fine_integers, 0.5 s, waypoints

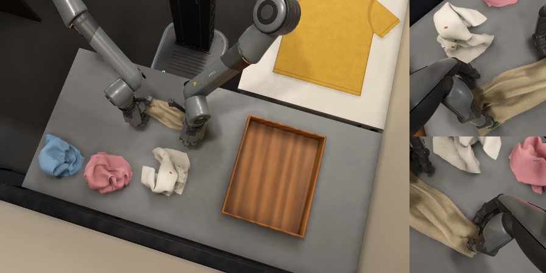R 538 32 48, -56 11 -82, 83 3 -56, 35, tips 17 21 124, 26 73 125, 6 73 125, -15 73 121. L 547 207 56, -46 -13 -88, -89 -1 46, 84, tips 17 4 123, 28 -97 125, 6 -97 124, -17 -97 121. Base. Camera 787 349 1165, -19 -6 -98, -30 95 0
53767,3243,4753,-18450,-18336,4647,3548,1684,2085,12374,2591,7311,12491,560,7256,12454,-1492,7301,12054,54675,20739,5585,19475,-18584,-3464,8408,1654,360,12340,2814,-9675,12504,560,-9720,12443,-1713,-9748,12117,0,0,0

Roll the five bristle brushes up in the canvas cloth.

53294,2984,4485,-18421,-18282,4745,3568,1692,2051,12378,2583,7335,12489,560,7242,12462,-1483,7315,12050,55193,20699,4847,19489,-18595,-3470,8413,1662,341,12356,2788,-9697,12500,560,-9723,12484,-1751,-9778,12124,-6,1,1
